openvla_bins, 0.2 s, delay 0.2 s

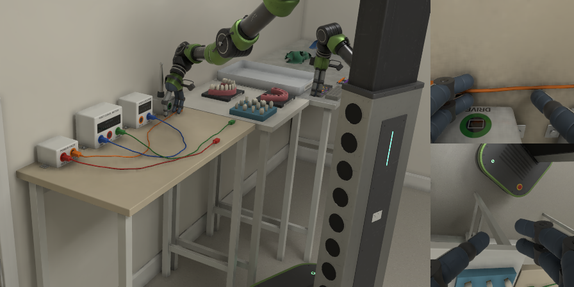R 394 -202 2208, -19 98 9, -9 7 -99, 27, tips 0 -22 146, 12 22 147, -12 21 147. L -174 -128 2217, -14 94 32, -47 22 -86, 59, tips 0 39 145, 12 -38 147, -12 -38 147. Base. Camera 769, 5 -92 -39

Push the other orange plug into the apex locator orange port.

128 128 128 128 128 128 54 128 128 128 128 128 128 128 128 128 138 131 123 128 128 128 121 128 128 128 128 128 128 128 128 128 128 128 128
